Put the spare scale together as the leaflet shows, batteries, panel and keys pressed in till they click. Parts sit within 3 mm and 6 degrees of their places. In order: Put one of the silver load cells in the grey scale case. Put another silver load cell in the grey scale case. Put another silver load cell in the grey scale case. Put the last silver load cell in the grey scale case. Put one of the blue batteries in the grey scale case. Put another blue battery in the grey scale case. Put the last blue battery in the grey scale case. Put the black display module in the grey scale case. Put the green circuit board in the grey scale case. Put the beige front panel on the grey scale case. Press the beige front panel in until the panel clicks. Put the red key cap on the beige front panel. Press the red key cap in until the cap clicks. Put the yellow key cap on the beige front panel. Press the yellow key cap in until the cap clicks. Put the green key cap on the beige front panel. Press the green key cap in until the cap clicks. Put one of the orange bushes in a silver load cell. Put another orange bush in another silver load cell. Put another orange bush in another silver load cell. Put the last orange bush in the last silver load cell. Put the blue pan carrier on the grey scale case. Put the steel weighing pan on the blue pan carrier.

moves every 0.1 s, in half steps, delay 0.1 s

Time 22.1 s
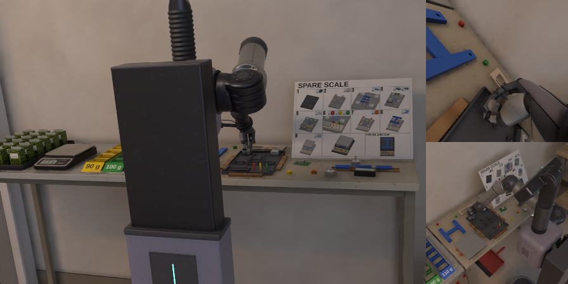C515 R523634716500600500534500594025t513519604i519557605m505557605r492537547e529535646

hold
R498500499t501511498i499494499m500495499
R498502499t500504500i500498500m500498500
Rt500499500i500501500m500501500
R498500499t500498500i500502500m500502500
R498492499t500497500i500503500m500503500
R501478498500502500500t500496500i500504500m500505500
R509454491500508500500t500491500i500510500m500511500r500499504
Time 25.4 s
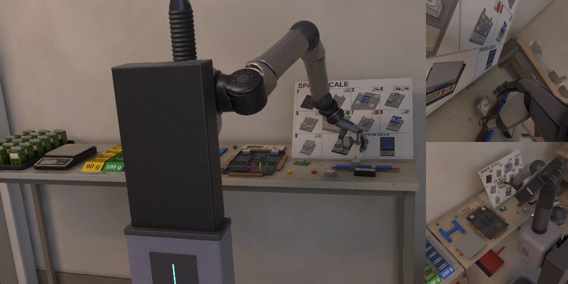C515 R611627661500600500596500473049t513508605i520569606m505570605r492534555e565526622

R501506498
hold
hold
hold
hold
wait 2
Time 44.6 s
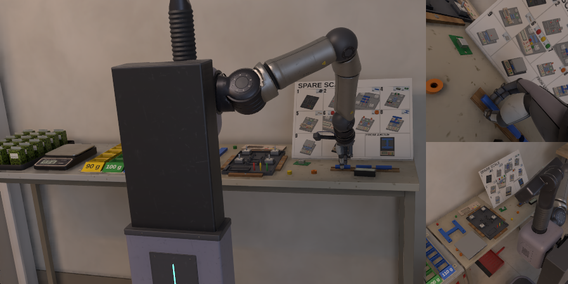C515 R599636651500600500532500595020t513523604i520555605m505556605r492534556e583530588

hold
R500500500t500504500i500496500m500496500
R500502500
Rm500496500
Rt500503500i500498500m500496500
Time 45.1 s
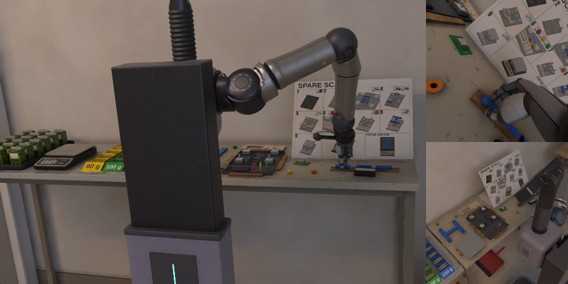C515 R599636651500600500532500595014t513526604i520553605m505553605r492534556e583530588

Rt500503500i500501500m500496500
R498498499t500501500m500496500
R497478501500498500500t500503499i500499499m500499499r500500499
R489458503t500507497i499496499m500498498r500500498
R462440516t501511497i499494499m500497498
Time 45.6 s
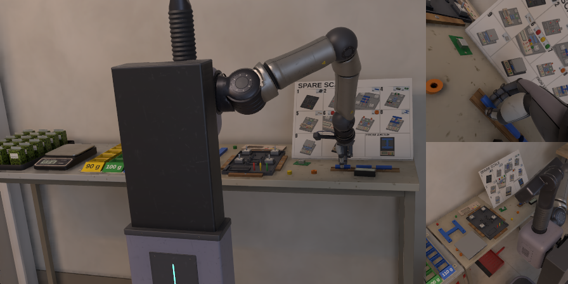C515 R599635651500600500532500595012t513527604i520552605m505550605r492534555e583530588

R428438529m500496498r500500497
R396454542t501508498e452438563
R376474549t500508497i500495498m500494498r500500498e450452580
R367490553t500509497r500500498e446466591
R361498555r500500498e441474598
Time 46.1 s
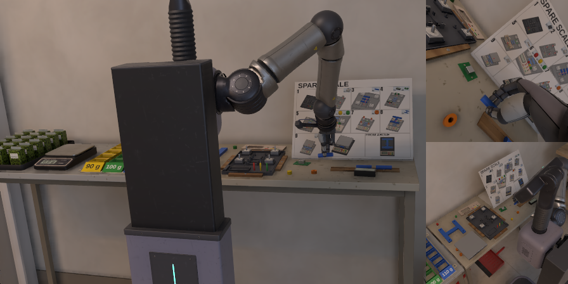C515 R584626658500600500532499595009t513529604i520550605m506550605r492534552e576519595

R359500556e433480600
R359500556i499496499r500500498e425484601
R360500554e416488598
R360500554e408490591
R360500554500498500500t501509497r500501498e400494585
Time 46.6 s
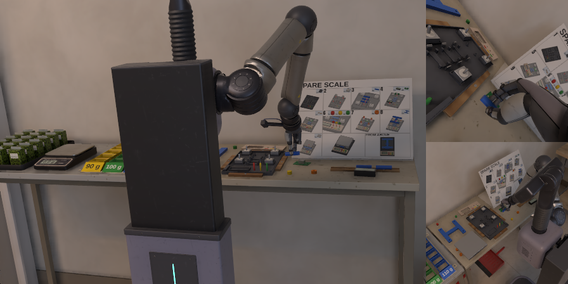C515 R557626669500600500532500595009t513529604i520550605m506550605r492534549e562514615

R361500555e394498579
R368506552e393504572
R377514547e400512564
R403526536r500501499e424526552
R432534525
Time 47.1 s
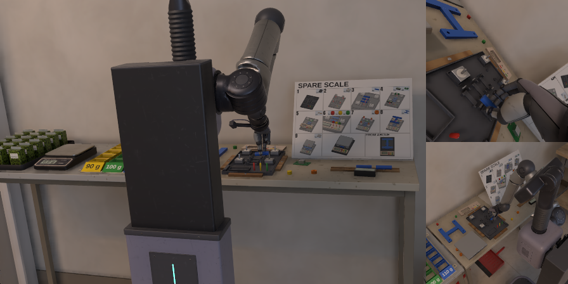C515 R532627679501600500531500595009t513529604i520550605m506550605r492535547e542514631

R464528512
R484518505
hold
hold
hold
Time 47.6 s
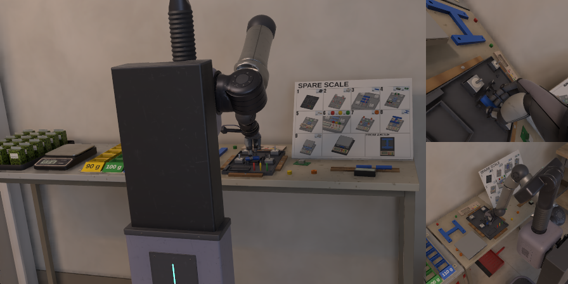C515 R525631681500600500531500595009t513529604i520550605m506550605r492536547e536519636

hold
hold
hold
R501498498
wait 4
R501498498504496509500
R504498497508494518500
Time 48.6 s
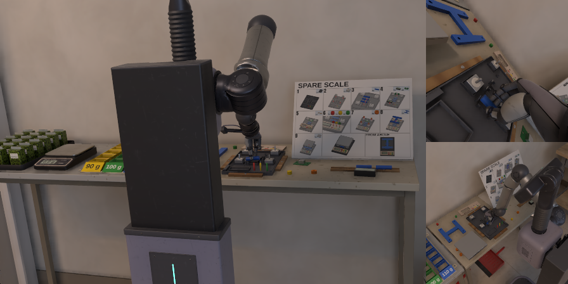C515 R526631681500600500531500595009t513529604i520550605m506550605r492536547e536519636

R505502496508494518500
R504506497
R501510498502498505500
R498510499
hold
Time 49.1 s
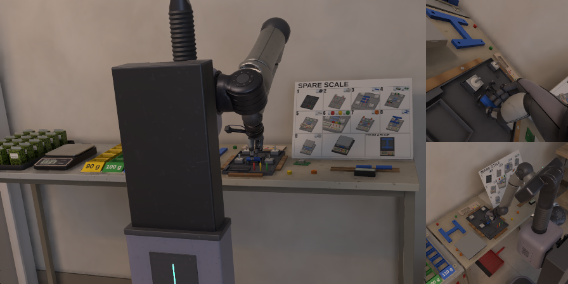C515 R526632681492600504528499596009t513529604i520550605m506550605r492536547e546522634

hold
R498500499
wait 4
R498500499
hold
hold
R498506499t502521492i498489496m499489495r500500501
R498510499t505537479i497480491m498481489r500500502
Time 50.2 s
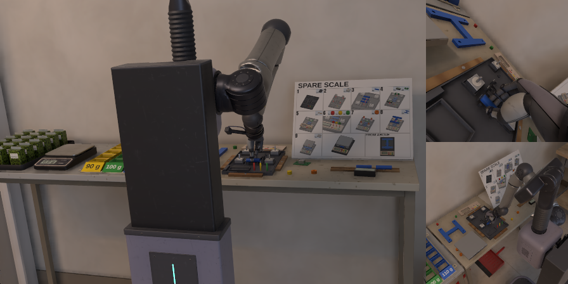C515 R526633681491600504528499596009t513529604i520550605m506550605r492536547e546522634

R498516499t508545466i495475486m498475484r500500501
R498522499i497475486
R498526499i498474485m498475484
R498528499t507542468i496475486
Rt506540471i497477488m499478486
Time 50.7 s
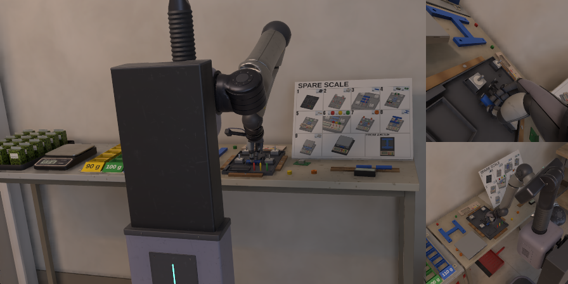C515 R526635681491600504528498596005t514531603i519549605m505549604r492536548e547524635

Rt505536475i497480490m499480488
Rt504533480i497482492m499482490
Rt504529484i498484493m499485492
hold
Rr500500501
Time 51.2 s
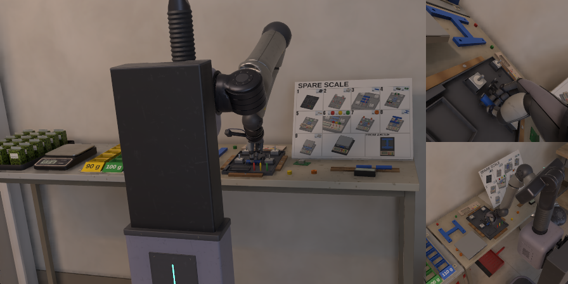C515 R526635681491600505528498596007t514530603i521549605m505549604r492536548e547525635

R498522499t502524489i499488495m498488494
R498516499t501509497i501495498m499496498
R498508499t501499500i501501500m500501500r500500499
R498504499t501498500i500502500m501502500r500500499
R498502499t500497500i500503500m501503500
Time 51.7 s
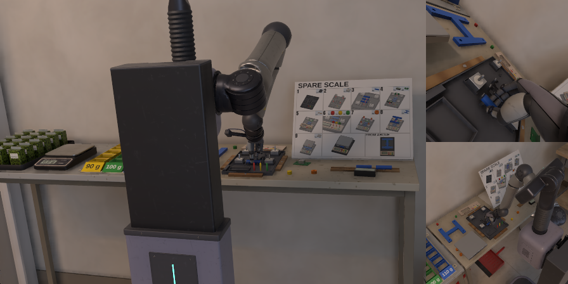C515 R526635681491600505528498596009t514529603i519551604m505550605r492536548e547525635

Rt500497500i500503500m500503500
R498492499t499495500i500505500m500504500r500499503
R498484499t499496501i500503501r500499504
R501472498r500499505
R512454495r500499505
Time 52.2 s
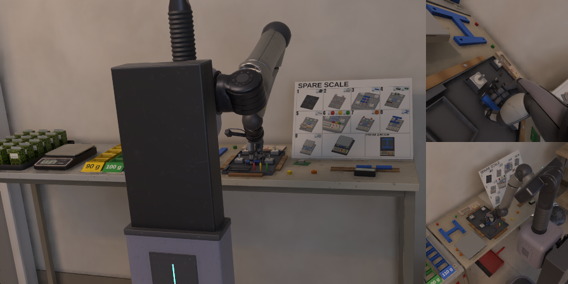C515 R526635681491600504528499596020t513523604i519556605m506555605r492535550e546524635

R530438487
R562438474499500497500
R593448462r500500501
R619468453497502496500
R630484448497502496500
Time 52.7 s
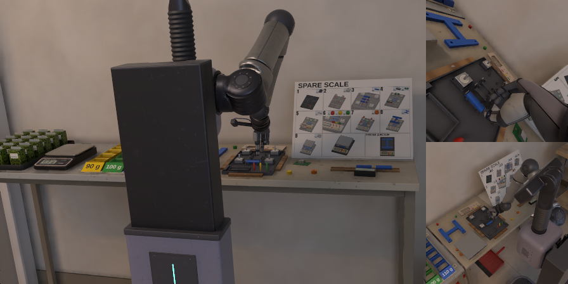C515 R534625678492600504528499596021t513522604i519556606m506556605r492534555e550515627

R634494445497502496500
R635498443497502496500
R635500443497502496500
R635500443498502495500
R635500443
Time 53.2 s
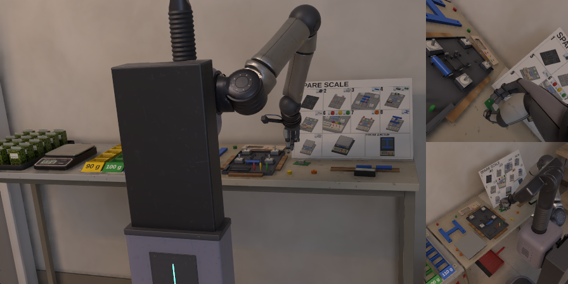C515 R560623668494600502529500596021t513522604i519556606m506556605r492534555e566514610

R635498443498500495500
R635498443
R637500444497502494500
R636500446
R634504445
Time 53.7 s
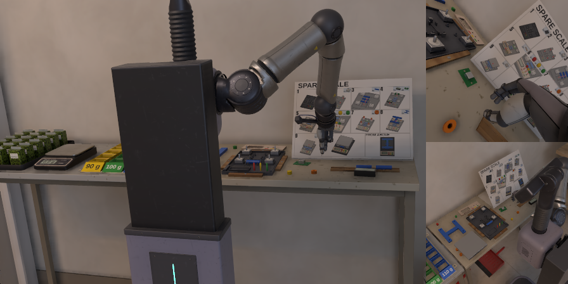C515 R587623657497600502529499596021t513522604i519556606m506556605r492534555e576518592

R626516447497502496500
R614534452
R585548464497500496500
R555550477
R527538487
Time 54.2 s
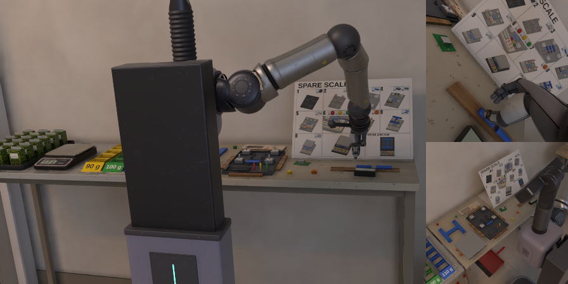C515 R612627647499600500530500595021t513522604i519556606m506556605r492534555e583529579

R510520494499502497500
hold
hold
hold
hold
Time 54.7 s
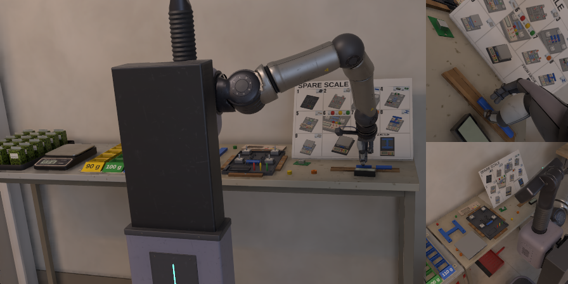C515 R615632646500600500531500595021t513522604i519556606m506556605r492534555e585534579

hold
hold
R498498504
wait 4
R498508499500498500500i501499500
R502516496502496501500t500505499i500497499m499498500
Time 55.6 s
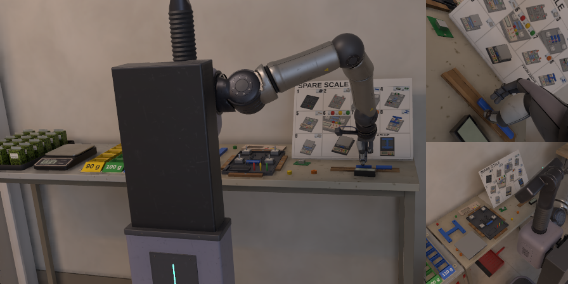C515 R615632646500600500531500595021t513522604i519556606m506556605r492534555e585534579

R502522496t500501500i500499500m500500501
R502520496
hold
hold
hold
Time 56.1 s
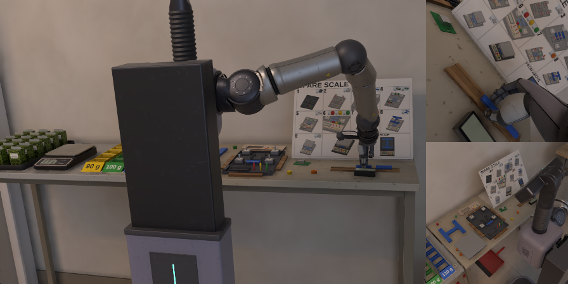C515 R616636646500600500529500596019t513523604i520555606m506556606r492534555e586538578

hold
R497502501t500504501i500494500m500494500
Rt500504501
R497502501t500505500i500494500m500494500
Rt500503499i500499499m499498499
R498502499t500508498i500498499m499496498
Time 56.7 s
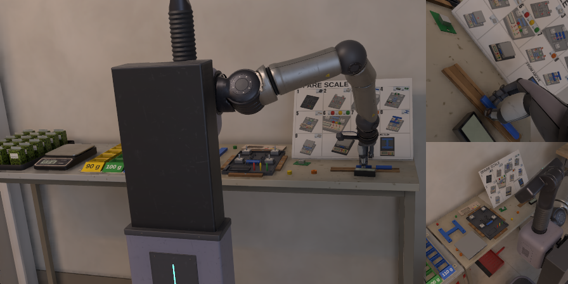C515 R616636646500600501530500596014t513524605i520550606m506552606r492534555e586538578

R498498499t501512496i499496498m499494497r500500497
R497478501498500499500t501514496i499495498m500493497
R491454504
R468432517r500500498
R442422528i500496499r500500498
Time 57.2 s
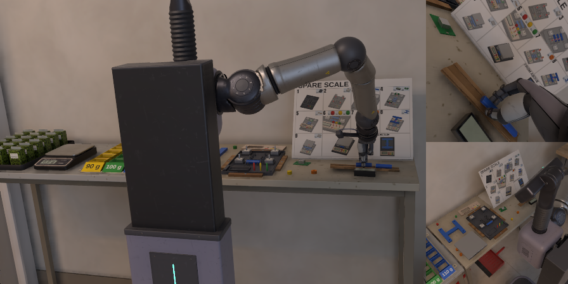C515 R615632646500600500529500596010t512527604i519549605m506551605r492534552e585536578

R411436543i499494498r500500498
R390456552
R375476560r500500498
R369490561
R366496564e451462596
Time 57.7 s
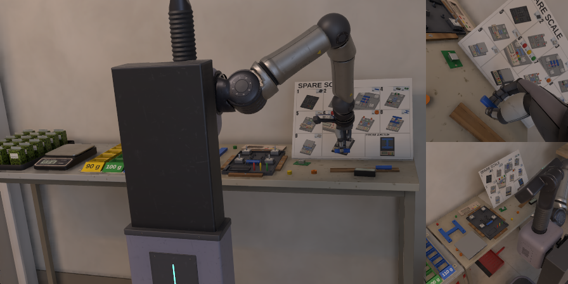C515 R597622655500600500530500596010t512528604i519549605m506551605r492534549e578521588

R366500564m499496498r500501498e447470599
R366500564e441474598
R367500562500500500500e432478597
R367500562
R365500561m500496499r500501499
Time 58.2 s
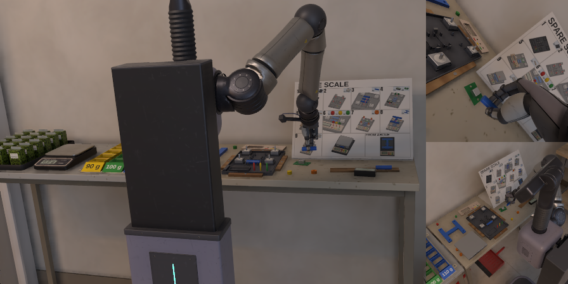C515 R572622668500600500530500595010t512528604i519549605m505551605r492535547e567514607

R367500562
R367500562
R368500560
R368504560
R376516558
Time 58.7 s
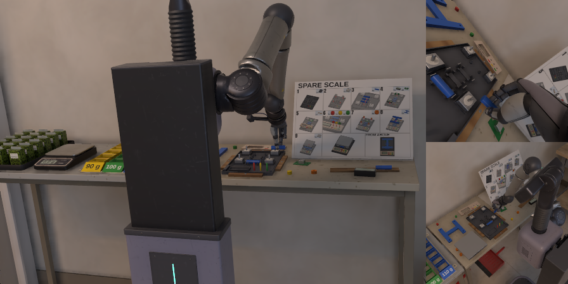C515 R546622680500600500530500595010t512528604i519549605m505551605r492536546e548511625

R388532551
R417546537
R445548523502502501500
R471536512
hold
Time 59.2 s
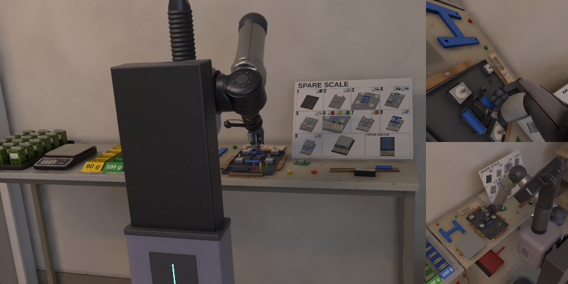C515 R528629689500600500530500595010t512528604i519549605m505551605r492536546e530517637

R495506502500500500500
hold
hold
hold
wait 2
R501498498
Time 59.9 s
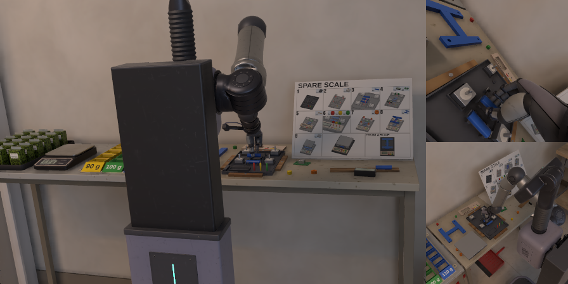C515 R527631689500600500530500595010t512528604i519549605m505551605r492536546e529519638

hold
hold
R501498498
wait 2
R501502498500506500500e501504503
R501504498500512500500e494504503
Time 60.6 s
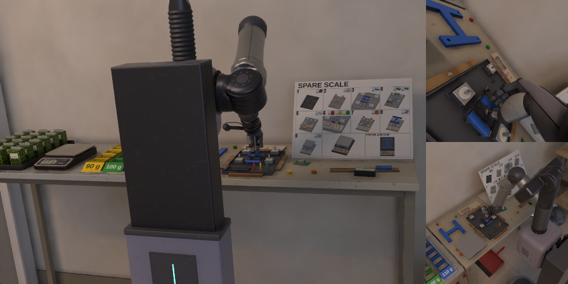C515 R528631689500600500531500595010t512528604i519549605m505551605r492536546e529519638

R501508498500512500500
R500508500
R500510500
R498510499
hold
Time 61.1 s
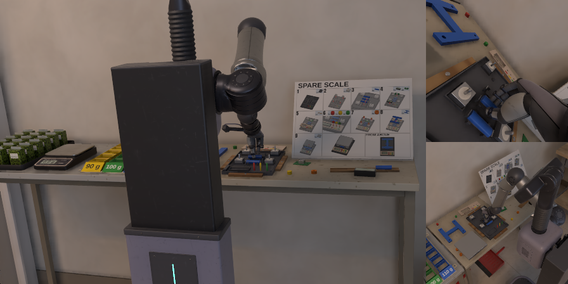C515 R528633689500600500536500593010t512528604i519549605m505551605r492536546e529520639

Rt500511497i499493498m500497499
hold
hold
hold
R500506500t502516494i499491496m500494497r500500501
R500512500t504531484i497483492m499486493r500500502
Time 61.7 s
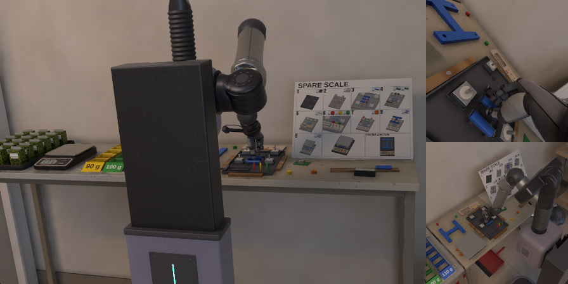C515 R528633689500600500536500593010t512528605i519549605m505551606r492536546e529521639

R500518500t508544468i496475485m498478487
R501520498t509546464i497473484m498477486
R501524498r500500499
R501524498i497473483
R500526500
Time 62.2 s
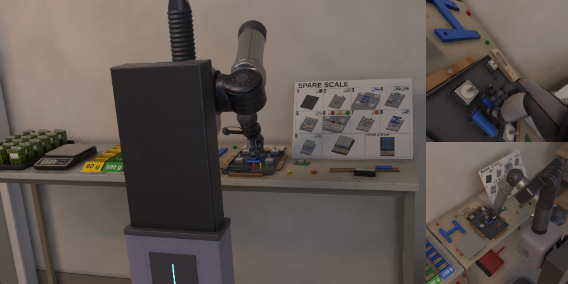C515 R528635689500600500536500593007t512530604i519548604m506550605r492536548e529522640

Rt510545464i496475486m498475484
hold
hold
R500514500t507539476i497480491m499481489
R500508500t502515495i499493498m500493497
R500504500t500499500i500501500m501500500
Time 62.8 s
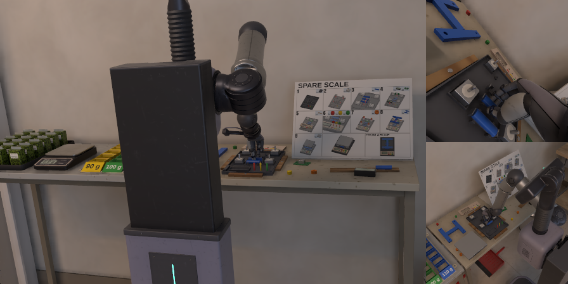C515 R528635689500600501536499593007t512530603i519549605m505550605r492536547e530523641

R500502500t500498500i500502500m501502500
Rt500497500i500503500m500503500
R498498499t500497500i500504500m499504500
R498486499t501495500i501506500m499505500r500499504
R501470498t501496500i501504500m500503500
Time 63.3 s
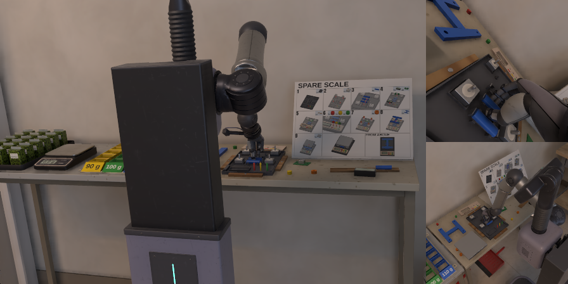C515 R528636689500600500536500593015t512525604i519552605m506553605r492536547e529523640

R513450493t501498500r500500505
R531436485r500499505
R564438469
R597450455r500499503
R622470443500498500500
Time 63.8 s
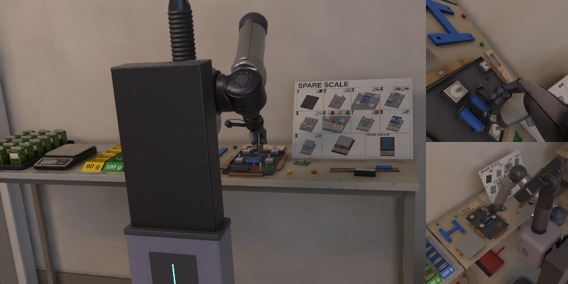C515 R532627687500600500536500593021t513522604i520556605m506556605r492534554e531515635

R634484436
R636494432
R636498432500498500500
R636500432
R636500432
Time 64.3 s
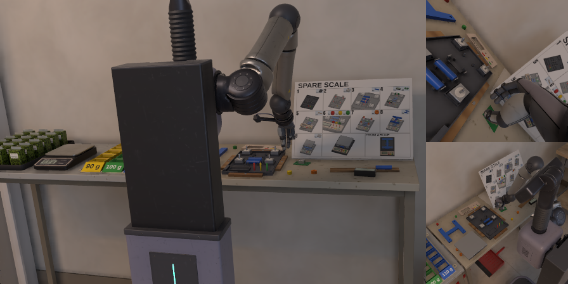C515 R558623676500600500535500594021t513522604i520556605m506556605r492534555e554512621

R639500432498498499500
R639500432
R638500433498498499500
R638500433501498498500
R636500432
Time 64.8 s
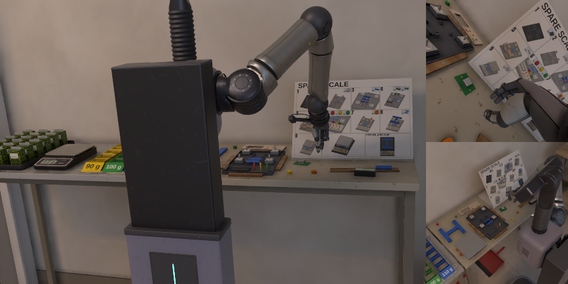C515 R585623663500600500534500594021t513522604i520556605m506556605r492534555e572516602

R637500431500498500500
R637500431
R636502432498498499500
R630514436
R619530444
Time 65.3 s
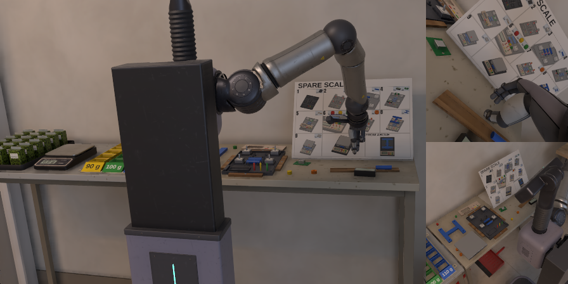C515 R613623650500600500532500595021t513522604i520556605m506556605r492534555e582526582

R589544457500498500500
R559550470
R530538482
hold
R504506497
